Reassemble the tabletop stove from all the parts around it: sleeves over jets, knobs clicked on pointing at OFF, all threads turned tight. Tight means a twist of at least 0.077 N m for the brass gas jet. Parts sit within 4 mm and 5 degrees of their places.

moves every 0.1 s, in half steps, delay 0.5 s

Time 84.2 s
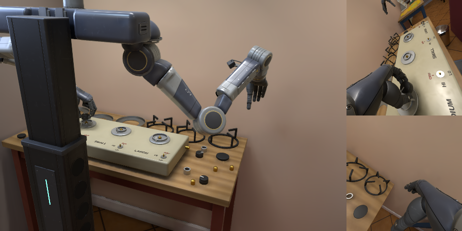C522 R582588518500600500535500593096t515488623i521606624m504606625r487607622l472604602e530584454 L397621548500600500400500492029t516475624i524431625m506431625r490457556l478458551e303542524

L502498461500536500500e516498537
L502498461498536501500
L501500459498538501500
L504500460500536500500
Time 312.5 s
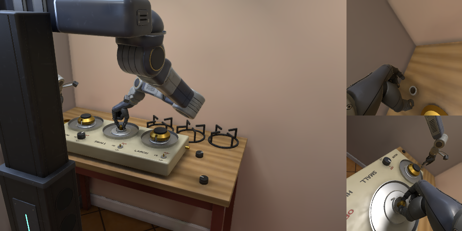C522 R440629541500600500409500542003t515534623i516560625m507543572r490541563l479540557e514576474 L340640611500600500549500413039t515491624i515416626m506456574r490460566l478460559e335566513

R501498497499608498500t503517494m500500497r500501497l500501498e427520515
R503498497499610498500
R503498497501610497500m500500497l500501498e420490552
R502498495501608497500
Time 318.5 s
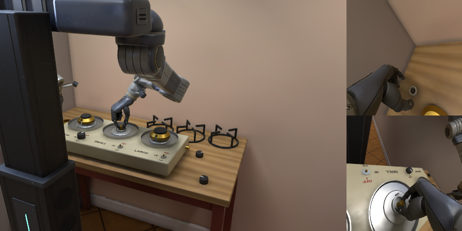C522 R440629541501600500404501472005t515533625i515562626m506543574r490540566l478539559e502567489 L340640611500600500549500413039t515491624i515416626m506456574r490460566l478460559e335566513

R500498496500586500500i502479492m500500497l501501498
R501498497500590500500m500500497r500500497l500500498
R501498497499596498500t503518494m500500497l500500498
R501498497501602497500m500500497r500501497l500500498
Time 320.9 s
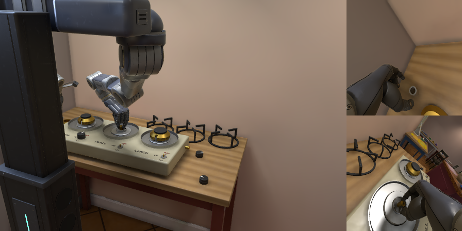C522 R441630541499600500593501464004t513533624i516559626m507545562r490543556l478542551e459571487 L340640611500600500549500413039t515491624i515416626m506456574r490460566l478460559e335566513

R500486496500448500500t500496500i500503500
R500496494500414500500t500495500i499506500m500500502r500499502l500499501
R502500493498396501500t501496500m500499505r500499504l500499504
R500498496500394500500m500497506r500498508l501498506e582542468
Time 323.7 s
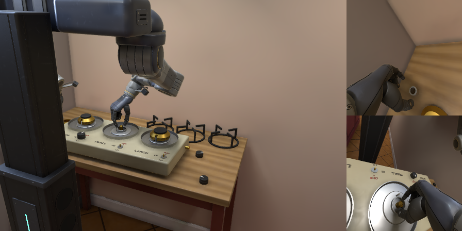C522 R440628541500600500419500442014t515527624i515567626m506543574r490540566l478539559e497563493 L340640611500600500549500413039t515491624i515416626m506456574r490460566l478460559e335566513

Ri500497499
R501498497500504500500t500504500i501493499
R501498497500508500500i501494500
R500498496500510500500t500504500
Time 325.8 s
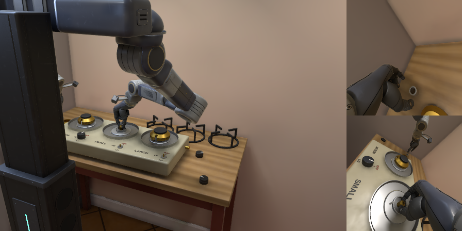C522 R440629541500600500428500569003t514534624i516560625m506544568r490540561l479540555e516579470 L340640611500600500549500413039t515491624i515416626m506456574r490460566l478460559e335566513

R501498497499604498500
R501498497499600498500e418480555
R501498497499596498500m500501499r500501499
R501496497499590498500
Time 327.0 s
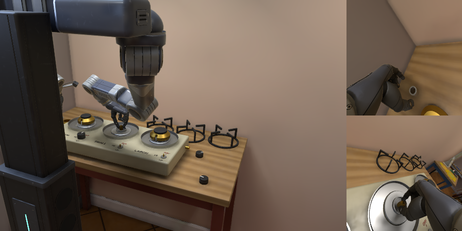C522 R441630541500600501596500527004t513533624i516559625m507545562r490543556l478542551e473582481 L340640611500600500549500413039t515491624i515416626m506456574r490460566l478460559e335566513

hold
R500496496
R500496496500500500500
hold
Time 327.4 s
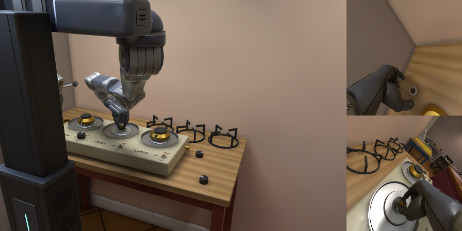C522 R441630541500600500597500474004t513534624i516560625m507545562r490543556l478542551e460574486 L340640611500600500549500413039t515491624i515416626m506456574r490460566l478460559e335566513

Rt505516494i503483494
Rt502508498i501492498
R500492496498496501500t500499500i499500500
R501486497498492501500t500498500i500501500
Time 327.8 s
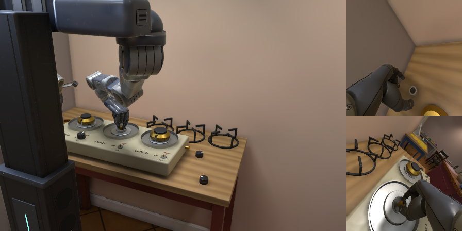C522 R441630541500600500593500464004t514534624i516560625m507545562r490543556l478542551e458571487 L340640611500600500549500413039t515491624i515416626m506456574r490460566l478460559e335566513

R500482496498488501500t500497500i500502500
R500486496498462501500t500496500i500503500e528516496
R500494494500426500500t500495500i499505500m500499503r500499502l500499502e554538484
R502500493500402500500t501496500m500499504r500499504l501498503
R502500495500394500500m500499508r500497505l501498506
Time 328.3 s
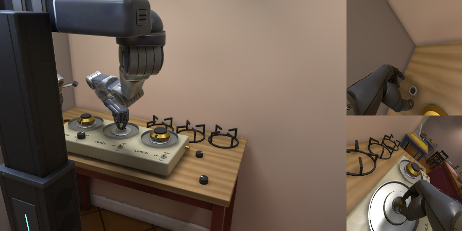C522 R441629541500600501594500466006t514533624i515561626m507545562r490543556l478542551e459572487 L340640611500600500549500413039t515491624i515416626m506456574r490460566l478460559e335566513

R500498496500394500500m500500505r500499506l500499503
R499498496500394500500m500500503l500500502e586530462
R499500498500394500500m500500502r500501503l500500502
R499500498500394500500r500500502e585518454
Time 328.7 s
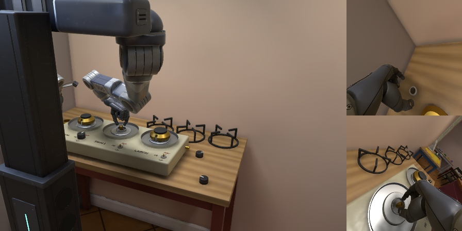C522 R440627541500600500600500504012t514528624i515565626m507545564r490542557l478541552e466576485 L340640611500600500549500413039t515491624i515416626m506456574r490460566l478460559e335566513

R500498496500394500500m500500502r500500502
R501498497500394500500m499500502l500500502e579500461
R501498497500394500500m499500502r500500501
R502498499501394502500m500500502e573468495
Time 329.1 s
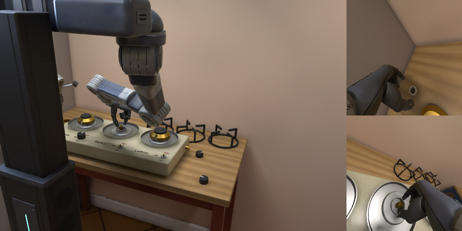C522 R441627541500600500567500575014t515527624i515567626m507544569r490540563l478540556e484586477 L340640611500600500549500413039t515491624i515416626m506456574r490460566l478460559e335566513

R504498499501400502500m500500502
R504498500500406500500l501499500
R504498500498410501500
R503496501499412503500
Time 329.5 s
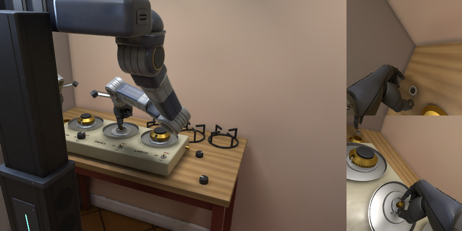C522 R440627541501600499493501600013t515527624i515567626m506543572r490541565l478540559e502588467 L340640611500600500549500413039t515491624i515416626m506456574r490460566l478460559e335566513

R503496501499412503500
R503496501500408500500
R500496500500402500500
R497496499501396502500
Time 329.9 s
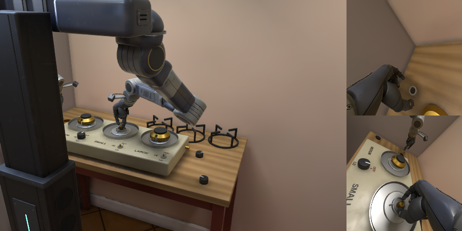C522 R440627540501600500428501569013t515527624i515567626m506543574r490540566l479539559e515580469 L340640611500600500549500413039t515491624i515416626m506456574r490460566l478460559e335566513

R499496496501396502500
R499504496501414502500
R499514498501442502500
R503512497500470500500
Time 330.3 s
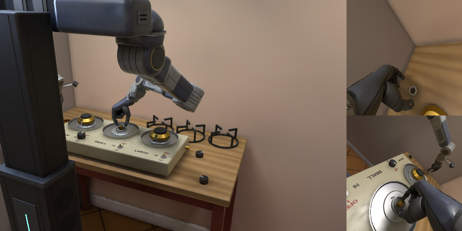C522 R441627541501600500400501509013t515527624i515567626m506543574r490540566l479539559e514572479 L340640611500600500549500413039t515491624i515416626m506456574r490460566l478460559e335566513

R503504497
R503500497500498500500
hold
hold
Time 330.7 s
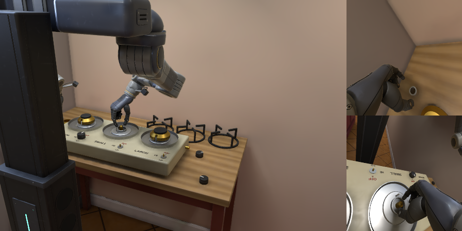C522 R440628541500600500417500444013t515527624i515567626m506543574r490540566l479539559e498564492 L340640611500600500549500413039t515491624i515416626m506456574r490460566l478460559e335566513

R501498497502504499500t500501500i500497500e504494505
R501498497501508497500t500504500i500494500
R503498497502510499500
R502500495500510500500t500504500i501494500
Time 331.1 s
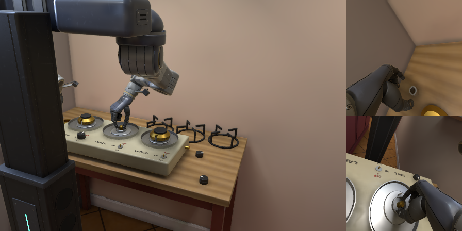C522 R440629541500600500422500437013t515527624i515567626m506543574r490540566l479539559e492562495 L340640611500600500549500413039t515491624i515416626m506456574r490460566l478460559e335566513

R501500497500518500500t500503500i501494500
R501498497500530500500t500503500i500499499
R503500497500560500500t500499500i500497499
R503500497500588500500t501507498i501490497m500500499r500500499e578540442
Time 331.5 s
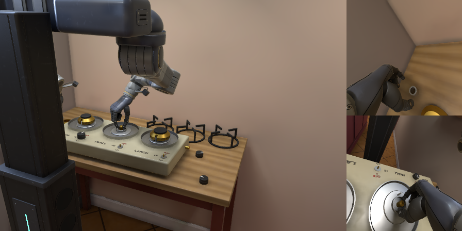C522 R440629541500600500421501439011t515528624i515565626m506543574r490540566l479539559e493561495 L340640611500600500549500413039t515491624i515416626m506456574r490460566l478460559e335566513

R503498497502598499500t502514496i503483495m500500497r500500497l500500498
R503498497502596499500t502518494i504479492l501500497
R503500497500594500500i504479491m500500497r500500497
R503500497500590500500t502517494i503478491m500500497r500500497l501501497e520538445
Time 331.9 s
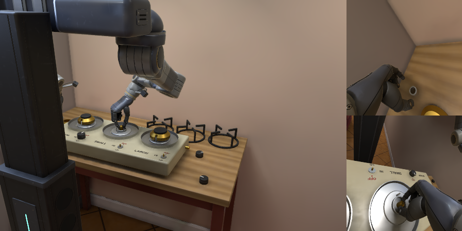C522 R440629541501600500410501456006t515531624i516561626m506543574r490540566l479539559e498564492 L340640611500600500549500413039t515491624i515416626m506456574r490460566l478460559e335566513

R503500497500588500500t503517494m500500497
R503498497502588499500t504517494m500500497r500500497l500500498e483546457
R503498497502590499500m500500497r500500497l500500498
R503500497499594498500
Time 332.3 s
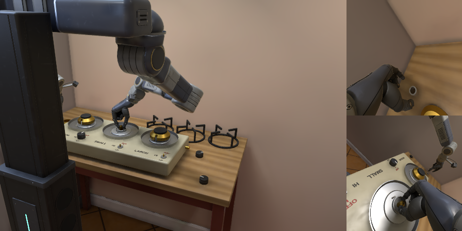C522 R440629541501600500401501517004t515533624i516560626m506544572r490540563l479539558e513572479 L340640611500600500549500413039t515491624i515416626m506456574r490460566l478460559e335566513

R503500497499600498500t504517494m500500497r499501497l500501498
R503498497499606498500e429524515
R503498497499610498500
R500498496500612496500m500501498r500501499l500501499
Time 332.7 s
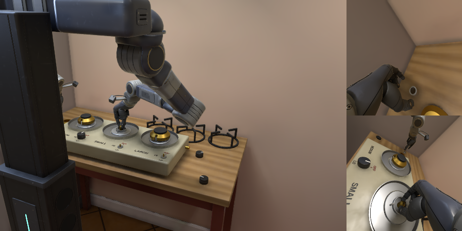C522 R440629541500600499439500579003t514533624i516559626m506544568r491540560l479539554e514581468 L340640611500600500549500413039t515491624i515416626m506456574r490460566l478460559e335566513

R500498496500610496500e413480559
R500498496499608498500
R500498496499604498500t503518494i503480492r500502499l500501499
R500498494499596498500
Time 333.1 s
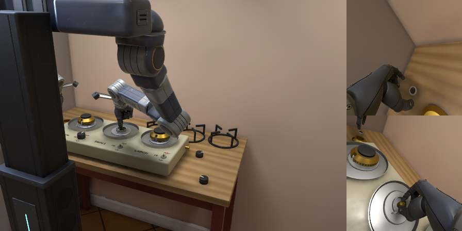C522 R440629541498600499510501599004t515533624i516559626m506544565r490541557l479540552e502590465 L340640611500600500549500413039t515491624i515416626m506456574r490460566l478460559e335566513

R500496494497590499500
R499496496497586499500
R499498496497582499500e435446536
R498496494500578500500
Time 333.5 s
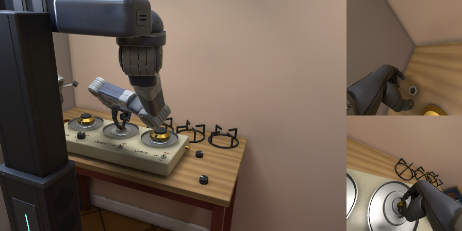C522 R441630541498600500579501561004t515532624i516558626m506545563r490542556l478541551e484587475 L340640611500600500549500413039t515491624i515416626m506456574r490460566l478460559e335566513

R498496494500560500500
R498496494498530501500t507518494
hold
hold
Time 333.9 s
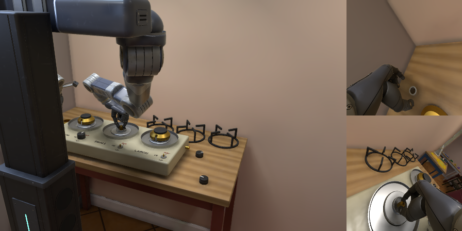C522 R441630541499600500600501506004t514532624i516558626m506545563r490543556l478542551e467580483 L340640611500600500549500413039t515491624i515416626m506456574r490460566l478460559e335566513

R498494494500498500500t506515496i503484494
R499490496500494500500t502506499i501494498
R499484496500490500500t499500500i500501500
R499480496500482500500t499498500i499502500
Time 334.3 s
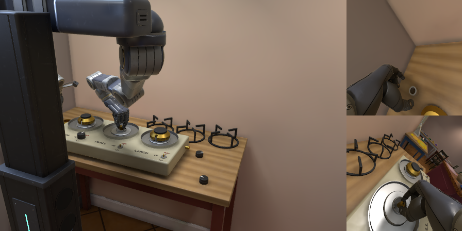C522 R441630541500600500593500464004t512533624i516558626m506545563r490543556l478542550e459572487 L340640611500600500549500413039t515491624i515416626m506456574r490460566l478460559e335566513

R501488497500454500500t499496500i500503500
R503498497500424500500t500493500i499507500m500500501r500499501l500500501
R503500497500410500500t501496500i499507500m500498504r500498504l500498504
R502500495500408500500t502498500m500498505l501497504e571538473
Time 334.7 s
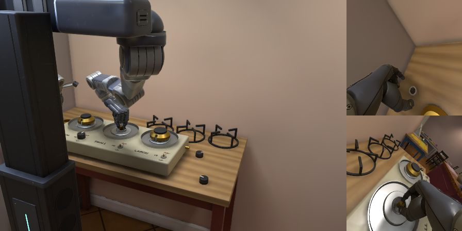C522 R441629541500600500594500465005t513532624i516559626m506545563r490543556l478542551e459572487 L340640611500600500549500413039t515491624i515416626m506456574r490460566l478460559e335566513

R500500496500410500500i500502500m500499507r500498506l500499504
R501500497500410500500r500500504l500500502
R501498497500410500500m500500504r500500504l500500502
R500498496500408500500r500500503e575520460
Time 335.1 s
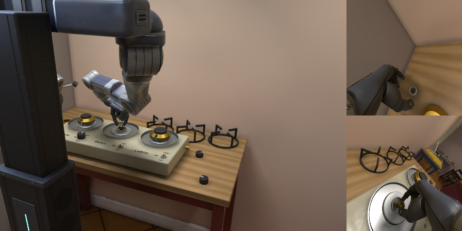C522 R440627541500600500600500507011t513528624i515564626m506545564r490543556l478542551e466578484 L340640611500600500549500413039t515491624i515416626m506456574r490460566l478460559e335566513

R501498497500408500500m500500502l501500502
R501502497500414500500m500500502r500500502
R501510497500432500500m500501502l500500502e548506469
R501514497501454502500r500500501e533502481
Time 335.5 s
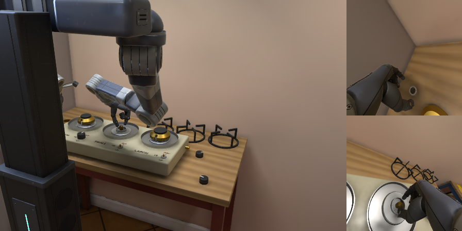C522 R441627541500600500579500562013t514527624i515567626m506543570r490541562l478540555e482586477 L340640611500600500549500413039t515491624i515416626m506456574r490460566l478460559e335566513

R501510497501478502500
R501504497l501500501
hold
R501498497500500500500
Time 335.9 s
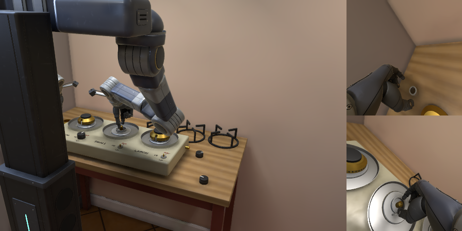C522 R440627541500600499523501597013t514527624i515567626m507543573r490541565l479540557e497590468 L340640611500600500549500413039t515491624i515416626m506456574r490460566l478460559e335566513

hold
Rt500503501i500494500
R504500499502504499500t500504501
R504500499502508499500t500504500i500493499
R501500497500510500500t501506500i501493500
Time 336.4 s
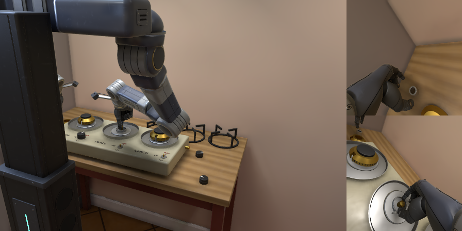C522 R440629541500600499502501600013t514527624i515567626m507544574r490541566l479539559e501590465 L340640611500600500549500413039t515491624i515416626m506456574r490460566l478460559e335566513

R501498497500510500500t500506500i500497500
R501498497500516500500t500501500
R500500496499528498500t501508497i501492497m500500499r500500499
R501500497499556498500t502514495i503484494m500500497r500500497l500500497
R499500498500584500500t502516494i503482493e437486543
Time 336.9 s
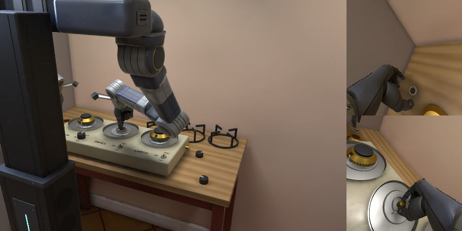C522 R441629541500600500505500600007t515531625i515562626m507544574r490541566l479540559e501590465 L340640611500600500549500413039t515491624i515416626m506456574r490460566l478460559e335566513

R499498498502596499500t503514495i502486494m500500497r500500497
R501498497502596499500t505516495i502484494m500500497r500500497l501500498
R500498496500590500500t508518494i503484494m500500497l501501498
R499496496500584500500t510519494i503484494m500500497r500500497l500501498
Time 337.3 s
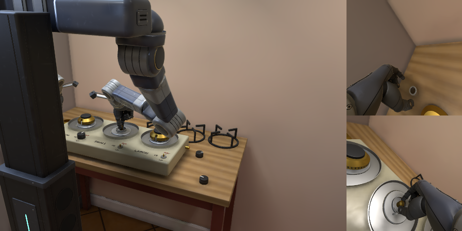C522 R441629541501600499523500597004t514533625i515560626m507544574r490541566l479540559e498590467 L340640611500600500549500413039t515491624i515416626m506456574r490460566l478460559e335566513

R497496499500578500500m500500497r500500497l500500498e435462538
R496496501501570502500m500500497l500500498
R497496503501542502500t511517494i502483493m500500497r499501497l500501498
R497496503501514502500
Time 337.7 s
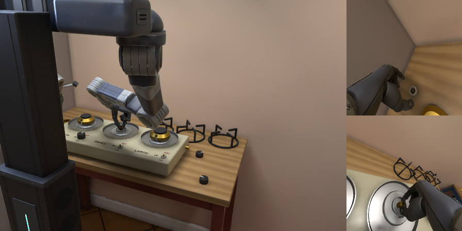C522 R441630541500600500575500566003t510533624i516558625m507544570r490540562l479540556e483587475 L340640611500600500549500413039t515491624i515416626m506456574r490460566l478460559e335566513

Rt512515495m500500497l500501498
R498496507503500501500
Rt512514495m500501498r500501499
hold
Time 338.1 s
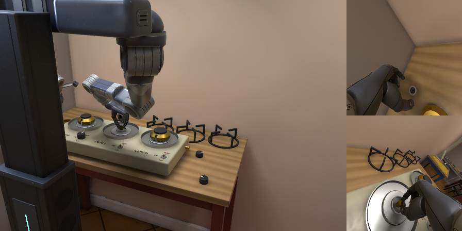C522 R441630540501600499599500514000t509536623i517558625m507544567r491540559l479540553e469581482 L340640611500600500549500413039t515491624i515416626m506456574r490460566l478460559e335566513

Rt509511497i502488496
R499492509503496503500t503504499i501496499
R499488509503494503500t500499500i500501500m500499501r500499500
R498484507503490501500t500498500i500502500
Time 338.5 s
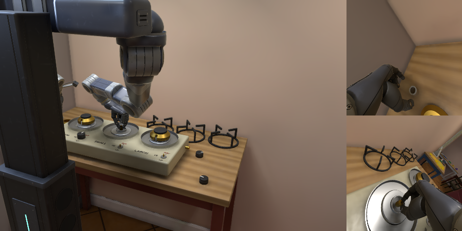C522 R441630540501600499600499506000t511537623i516558625m507544563r490541557l478542551e467580483 L340640611500600500549500413039t515491624i515416626m506456574r490460566l478460559e335566513

R500482504501480502500t501497500i500502499
R503490501501450502500t501496500i500503499
R504496499500418500500t502493501i499505500m500498503r500499502l501498502
R504500494500402500500t503494501i499505501m500499507r500499506l500498505e581532467
R502500495500400500500t503495501m499501506r500499505l500499504
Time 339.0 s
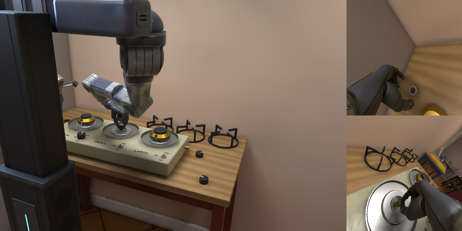C522 R441629540501600499600500508001t510536623i516560625m507545563r490542556l478542551e468580483 L340640611500600500549500413039t515491624i515416626m506456574r490460566l478460559e335566513

R501500497500402500500m499500504l500499503
R499498498500402500500t502499500m500500502r500500502l500500502e576518453
R501498497500400500500m500500502r500500502
R501500497500400500500m500500502r500500502l501500502e571502462
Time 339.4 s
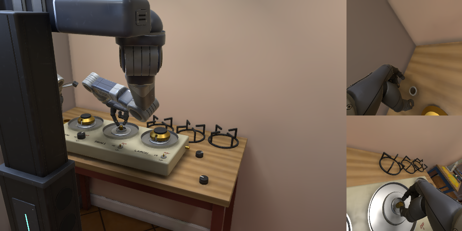C522 R440627541500600500594500534005t511533623i516562624m507544563r490541556l478541551e476584480 L340640611500600500549500413039t515491624i515416626m506456574r490460566l478460559e335566513

R501500497501400502500m500500502r500500502l501500502
R503498497501402502500m500500502r500500502
R504498499500404500500m500500502r500500502l500500502e561458515
R502500499500406500500m500501502
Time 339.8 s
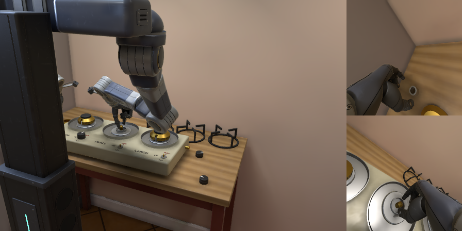C522 R441627541501600500538500593012t514527624i515567626m506543570r490540562l478539556e493589470 L340640611500600500549500413039t515491624i515416626m506456574r490460566l478460559e335566513

R503508501498426501500
R502514499499452503500
R501510497499476503500
R501504497500492500500
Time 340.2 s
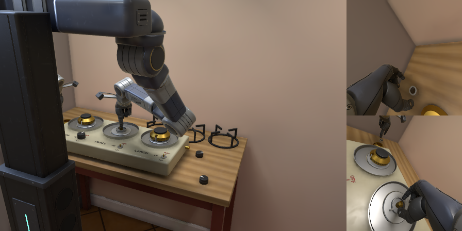C522 R440627541501600500464500593012t515527624i515567626m506543572r490540565l479539558e508588464 L340640611500600500549500413039t515491624i515416626m506456574r490460566l478460559e335566513

R501500497500498500500
hold
R504498499
Rt500502501i500496500
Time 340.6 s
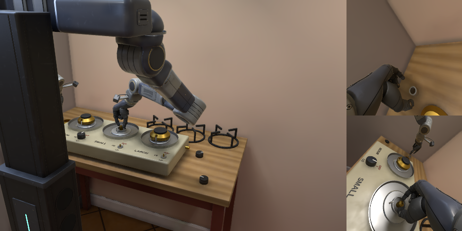C522 R440629541500600500421500561013t515527624i515567626m507543574r490540566l479539559e515580469 L340640611500600500549500413039t515491624i515416626m506456574r490460566l478460559e335566513

R502498499500502500500t500503501i500494500
R502498499500504500500t500504500
R501498497500504500500t500506500i501494500
R501498497500506500500t500506500i500498500
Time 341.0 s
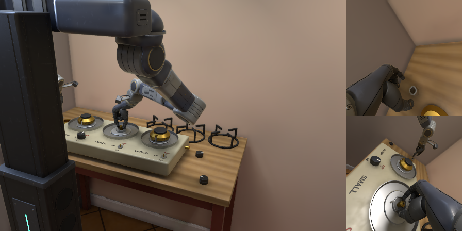C522 R440629541500600500419500558013t515527624i515567626m507543574r490540566l479539559e515579470 L340640611500600500549500413039t515491624i515416626m506456574r490460566l478460559e335566513

R501500497500510500500
R503500497500518500500t501507498i502490497m500500499
R500500496500538500500t501516494i503481493m500500497r500500497l500500497
R500500496500562500500t503523490i505473488l501500497
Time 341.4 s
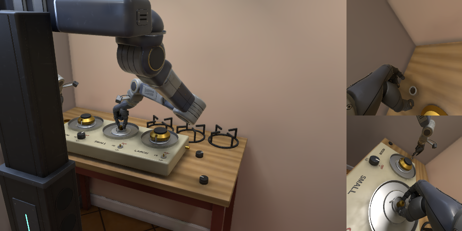C522 R441629541500600500420500559008t515530625i515562626m507544574r490540566l479539559e515580470 L340640611500600500549500413039t515491624i515416626m506456574r490460566l478460559e335566513

R500498496500580500500m500500497r500500497e464536480
R501498497500590500500t505523491i505474489m500500497r500500497l501501498
R501498497502594499500t508523491m500500497r500500497l501501498
R500498496502590499500i504476490m500500497l500500498
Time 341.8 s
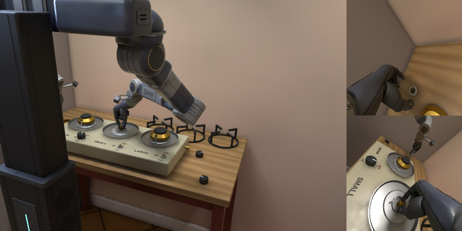C522 R441629541500600500425500566004t515533625i515561626m507544574r490540566l479539559e515581469 L340640611500600500549500413039t515491624i515416626m506456574r490460566l478460559e335566513

R498496494502558499500t510523491m500500497r500500497l500500498e460502520
R493496494500522500500
Rm500500497r500501497l500501498
hold
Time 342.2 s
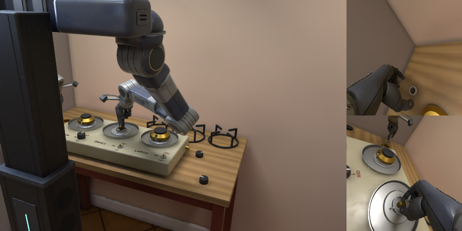C522 R441629541500600499470501595002t510535624i516559625m507544570r490540562l479539556e507588464 L340640611500600500549500413039t515491624i515416626m506456574r490460566l478460559e335566513

Rt509518494i502482493m500500498 Lt500497500i499503500
R499496496500500500500t503507498i500493497m500500501r500500501 L500508496t500489500i499511500
R502494499t500499500i500501500r500499501l500499501 L502518495t500497500i500504500
R504476499t500498500i500502500 L502524495
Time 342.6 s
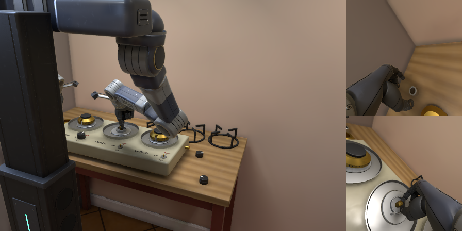C522 R442629541500600500514500599000t510535623i517557625m507544567r490540559l479540554e499590465 L340640611500600500549500413039t515491624i515416626m506456574r490460566l478460559e335566513

R507454497t500497500i500503500 L502524495t500497500i500504500
R535452491500498500500t501494500i500506500m500500502r500500501l500500501 L503524497t500497500
R569460484500494500500t503486501i499514500m500500505r500500503l500500502 L503524497i500505500
R590474478500492500500t503479501i498521500m500500506e546510448 L503520497
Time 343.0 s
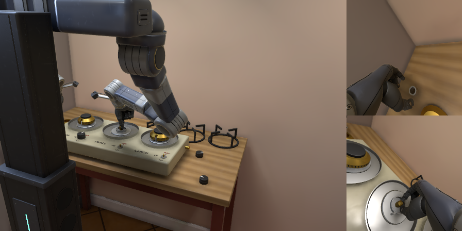C522 R442629541500600500515500599000t511535623i518557626m507544565r490540557l479541552e499590466 L340641611500600500549500413035t515488625i515420626m506456574r490460566l478460559e335566513

R598486475500492500500t503474501i498526500m500500505e545510440 L503514497t501493499i501508499m500500499r500500499l501500499
R598492475498492501500t502472500i499527500r500500502l500500502 Lt500498500i500501500m500500501r500500499l501501500
R596494478500492500500t502475499i500523499m500500502r500500502 L499500498t500496499i500504499m501500500
R596496478499492498500t501483498i500516498 Lt500501500i500497500m500500501r500500501l500500501
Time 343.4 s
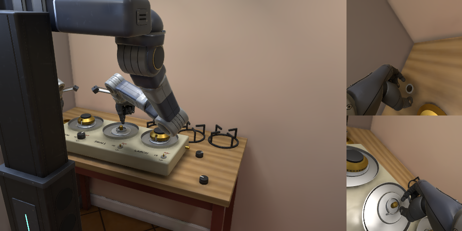C522 R445622541500600500514500599006t510532623i517561625m507544567r491539559l478540553e501590466 L340647610500600500549500413028t515483625i515425626m506456574r490460566l478460559e338569514

R598496477499492498500i500508498r500500502l500500502e524500441 Li500498500
R598496477500494500500e527494447 Lt500501500
R600496476500494500500r499501503l501499503
R598496477500492500500
